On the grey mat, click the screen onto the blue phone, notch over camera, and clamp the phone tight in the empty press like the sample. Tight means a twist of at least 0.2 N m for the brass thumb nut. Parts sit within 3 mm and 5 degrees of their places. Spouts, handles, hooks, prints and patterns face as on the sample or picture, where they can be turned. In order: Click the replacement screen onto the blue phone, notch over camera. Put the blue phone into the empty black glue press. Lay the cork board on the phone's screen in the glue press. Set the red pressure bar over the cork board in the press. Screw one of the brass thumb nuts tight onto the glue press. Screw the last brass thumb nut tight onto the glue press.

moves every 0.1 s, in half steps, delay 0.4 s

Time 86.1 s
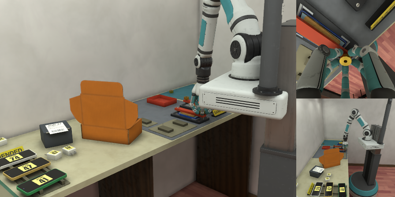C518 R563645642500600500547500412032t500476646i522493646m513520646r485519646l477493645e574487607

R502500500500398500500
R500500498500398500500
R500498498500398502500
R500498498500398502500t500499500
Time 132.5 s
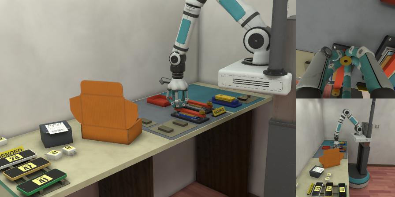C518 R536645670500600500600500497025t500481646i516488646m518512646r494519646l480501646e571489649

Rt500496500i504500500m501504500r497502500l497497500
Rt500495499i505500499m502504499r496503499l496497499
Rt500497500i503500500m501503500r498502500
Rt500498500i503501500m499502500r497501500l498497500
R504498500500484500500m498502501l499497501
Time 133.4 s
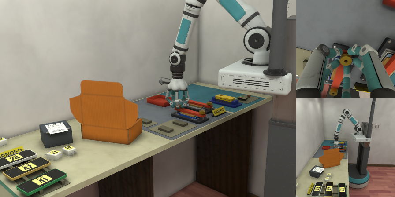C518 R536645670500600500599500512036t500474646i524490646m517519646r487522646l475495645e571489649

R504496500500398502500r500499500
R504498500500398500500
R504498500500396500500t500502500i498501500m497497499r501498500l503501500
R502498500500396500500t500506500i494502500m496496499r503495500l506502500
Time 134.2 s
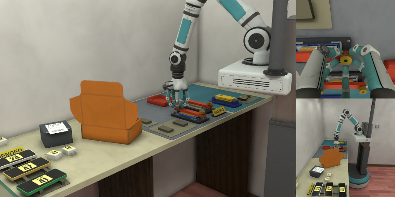C518 R536645670500600500501500600034t500475646i524492646m515520646r485521646l476492646e571489649

R502500500500500500500t500512495i484504492m492487492r510487492l513505492
R502500500t500518491i476507485m486480486r515480485l522507486
hold
Rt500517490i477507485m487480486r515481485
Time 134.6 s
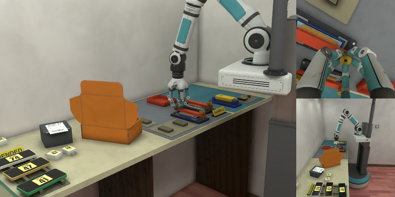C518 R536645670500600500469500595028t500479647i520494647m513518647r487517647l480493647e571489649

Ri477507485l522507486
Ri476507485r516480485
Rt500518490i476507484m487479485r516480484l523507485
Ri475508484r517479484
R502498500500506500500t500519489i474508483m486478484r517479483l524507484
R502498500500528500500i474508482m486477483r517478482
R502498500500546500500i473509482l525508484
R502498500500554500500t500520488i473510481m484477482r517475481l526507483
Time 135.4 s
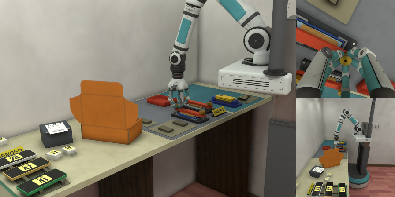C518 R536645670500600500469500595023t500481646i518494646m511517646r488516646l481494646e571489649

R502498500500556502500t500522486i471513478m480476479r516472478l528506481
R502498502500556502500i472516478m478478479r513471479l528503481
R500496502500550500500i473518478m476479479r510470479l527500482
R500496502500538500500i473521478m474481480r507469480l527498483
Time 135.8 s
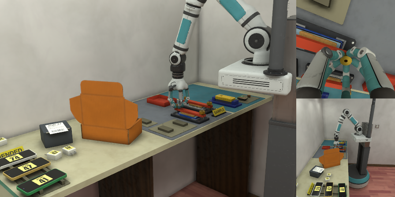C518 R536645670500600500493500600023t500482646i517491646m514515646r491518646l482496645e571489649

R504498500500488500500i475522478m473483480r506467479l528495482
Ri477525479m473484481r505466479l530493481
Rm473484481r505466479l531493481
Rt501522486i478525479m474484481r506466478
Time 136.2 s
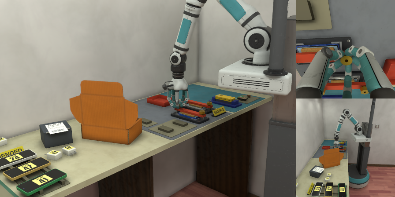C518 R536645670500600500530500595023t500482646i514488645m517511645r496519645l482500645e571489649

Rt501522486i478526479r506466478l532493480
R502498500500500500500
Rt501522486i478526479m474484481r505465478
R504498500
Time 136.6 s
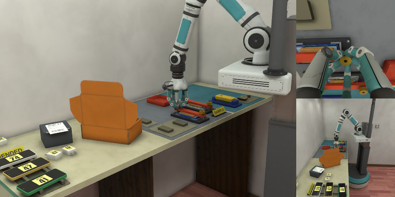C518 R536645670500600500521500598022t500482646i515489645m514513645r493519646l481497645e571489649

Rt501522486i476515480m475485482r507465477l532498479
Rt501523485i476513481l532501479
Rt500513493i486507491m488489491r509482489l519502490
R508498499500506500500t500501499i499501499m499499499r501498499l502501499
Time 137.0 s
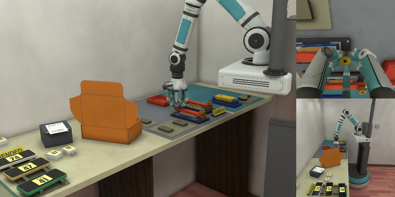C518 R535645670500600500520500598022t500481646i518500645m512513645r490517646l481492646e571489649

R510498497t500499500i501500500m501500500r500501500l500501500
Rm499501500l500499500
R508498499m498500499
R506492498i499502499m498500499r499499500l500499500
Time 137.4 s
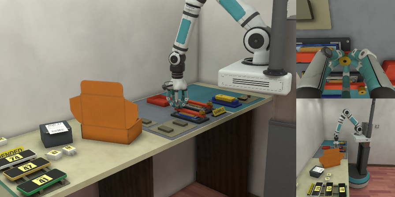C518 R535645670500600500521500598024t500480646i518498645m513514645r490518646l480492646e571489649

R506480498t500497500i502501499m499503499r496501500l497498500
R506460500t500492499i507497499m502507499r493505499l492498500
R504440500t500488499i511493499m505511499r492507499l489498500
R502428500t500488500i512492501m507512501r492509500l488498500
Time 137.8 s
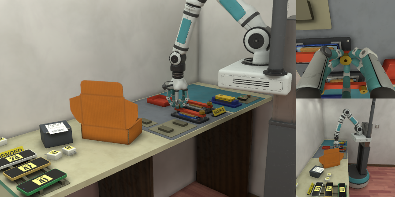C518 R536644670500600500522500597028t500479647i521498646m515516646r490520647l480492646e572488648

R502426500t500491500i510494501m506509501r494508500l490498500
R502432500t500495501i506496501m504505501r496505501
R502448500l497499501
R502470502
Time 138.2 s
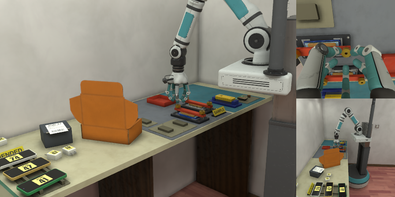C518 R536633670500600500523500597048t500467646i531492645m519526645r482526646l470489646e579481644

R502486502
hold
hold
hold
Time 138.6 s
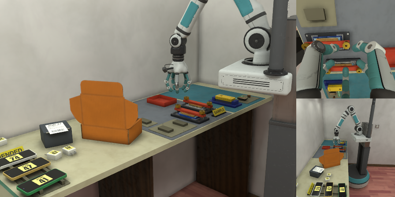C518 R536622670500600500523500597060t500462647i536489646m522530646r478531647l463488647e587476639

hold
hold
hold
hold
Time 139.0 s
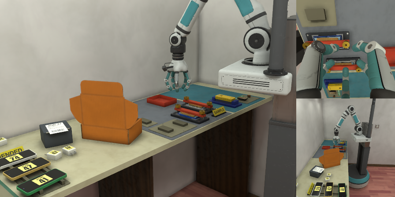C518 R536621670500600500523500597060t500462647i536489646m522530646r478531647l463488647e587476639

hold
hold
hold
hold
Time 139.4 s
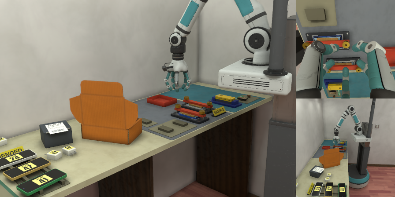C518 R536621670500600500523500597060t500462647i536489646m522530646r478531647l463488647e587476639

hold
hold
hold
hold
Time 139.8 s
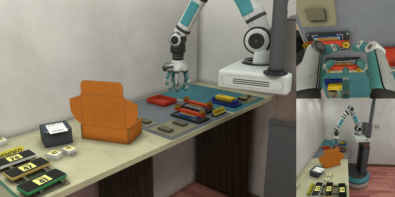C518 R536621670500600500523500597060t500462647i536489646m522530646r478531647l463488647e587476639

done
